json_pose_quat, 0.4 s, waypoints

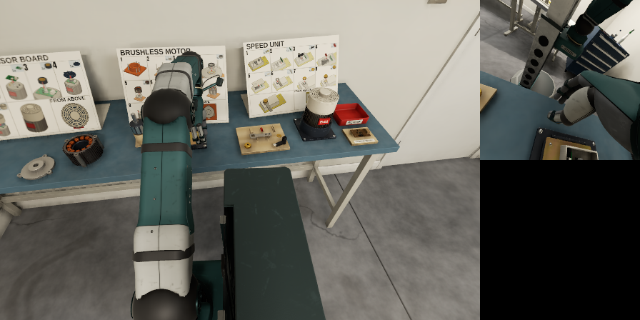R 44 -520 91, -14 0 -99, 17 99 -2, 26, tips 15 26 125, 23 67 125, 7 67 125. Base. Head -92 48. Camera -62 94 641, -2 -67 -74, -100 4 0
{"arm": {"position": [0.044, -0.520, 0.091], "rotation": [0.069, -0.086, -0.994, 0.004], "gripper": 0.026, "thumb": [0.015, 0.026, 0.125], "index": [0.023, 0.067, 0.125], "middle": [0.007, 0.067, 0.125]}, "base": [0.000, 0.000, 0.000], "head": [-1.607, 0.836]}

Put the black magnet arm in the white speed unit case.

{"arm": {"position": [0.043, -0.520, 0.091], "index": [0.023, 0.068, 0.125]}, "base": [-0.085, -0.003, 0.061], "head": [-1.605, 0.837]}
